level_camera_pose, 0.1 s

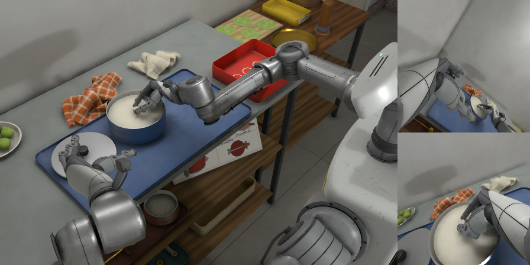R -186 890 1027, -75 63 -21, -26 0 96, 4, tips 16 36 133, 17 65 134, 7 48 68, -11 47 60. L -193 641 614, 18 30 94, 98 -1 -19, 104, tips 9 10 133, 25 -112 135, 6 -113 135, -11 -113 131. Base. Camera 966, 1 70 72, 100 -1 0
R454722507425563479474500596004t500500500i500500500m500500500r500500500 L452660403518530594598499481104t500500500i500500500m500500500r500500500 B500500500

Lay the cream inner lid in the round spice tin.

R454724507425563479474500596000t501527489i505475488
